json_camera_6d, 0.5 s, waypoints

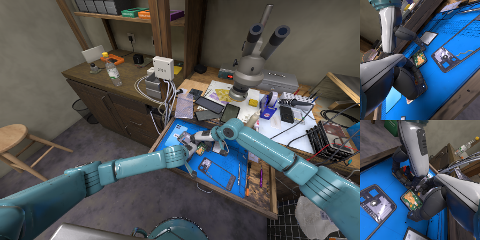R 107 140 629, 4 67 74, -88 -33 34, 64, tips 15 8 124, 21 86 125, 4 87 125. L 48 193 610, 0 66 75, -54 63 -55, 0, tips 18 -40 106, 19 -51 107, 7 -43 69. Base. Camera 585, 0 -66 -75
{"right": {"position": [0.107, 0.140, 0.629], "rotation": [-0.470, 0.666, -0.579, -0.882, -0.327, 0.340], "gripper": 0.064, "thumb": [0.015, 0.008, 0.124], "index": [0.021, 0.086, 0.125], "middle": [0.004, 0.087, 0.125]}, "left": {"position": [0.048, 0.193, 0.610], "rotation": [0.839, 0.410, -0.358, -0.544, 0.631, -0.553], "gripper": 0.000, "thumb": [0.018, -0.040, 0.106], "index": [0.019, -0.051, 0.107], "middle": [0.007, -0.043, 0.069]}, "base": [0.000, 0.000, 0.000]}

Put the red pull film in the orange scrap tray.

{"right": {"position": [0.109, 0.148, 0.634], "rotation": [-0.467, 0.662, -0.586, -0.882, -0.303, 0.361], "gripper": 0.066, "thumb": [0.015, 0.007, 0.124], "index": [0.021, 0.083, 0.126], "middle": [0.004, 0.094, 0.127]}, "left": {"position": [0.044, 0.188, 0.606], "rotation": [0.839, 0.411, -0.358, -0.545, 0.628, -0.556], "gripper": 0.000, "thumb": [0.021, -0.057, 0.093], "index": [0.023, -0.033, 0.094], "middle": [0.007, -0.044, 0.064]}, "base": [0.000, 0.000, 0.000]}
